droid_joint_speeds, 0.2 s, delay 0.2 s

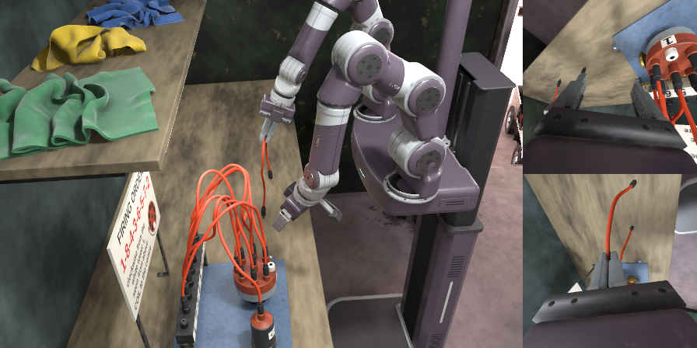R joints -20 12 -1 136 -38 14 -30, 408 -98 1128, 39 -2 -92, -92 7 -39, 6. L joints 13 9 35 128 -78 -27 22, 360 156 1028, 32 -38 -87, 71 70 -5, 80. Torso joints 816. Base. Camera 415 1069 1831, 1 -81 -58, -100 3 -6

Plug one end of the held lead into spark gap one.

[0.01, -0.01, 0.16, -0.05, -0.34, -0.08, 0.35, 1.00, -0.64, 0.07, 0.61, -0.45, 0.90, -0.21, -0.55, 0.15, 0.000, 0.000, 0.000, 0.00]
